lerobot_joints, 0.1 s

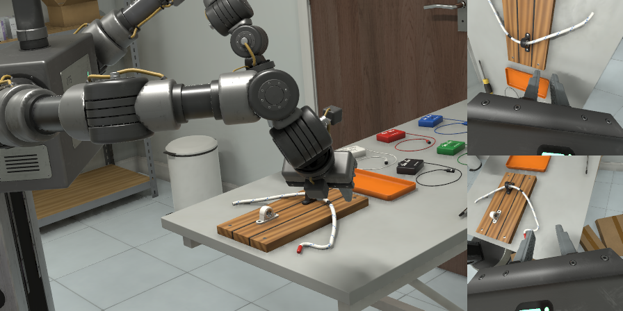R joints 103 45 -106 55 -62 50 -140, 668 -373 138, 21 67 -71, 96 -29 0, 40. L joints 126 4 -123 98 -43 15 -133, 568 3 148, 26 -22 -94, -59 73 -34, 21. Torso joints 589. Camera 659 -1640 620, -12 95 -30, 99 9 -10
{"right_j1.pos": 102.6, "right_j2.pos": 45.2, "right_j3.pos": -105.8, "right_j4.pos": 54.5, "right_j5.pos": -61.7, "right_j6.pos": 49.6, "right_j7.pos": -139.6, "right_grip.pos": 36, "left_j1.pos": 126.0, "left_j2.pos": 4.4, "left_j3.pos": -123.2, "left_j4.pos": 97.5, "left_j5.pos": -43.1, "left_j6.pos": 15.4, "left_j7.pos": -132.8, "left_grip.pos": 19, "t1.pos": 588.7}

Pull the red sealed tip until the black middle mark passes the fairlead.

{"done": true}
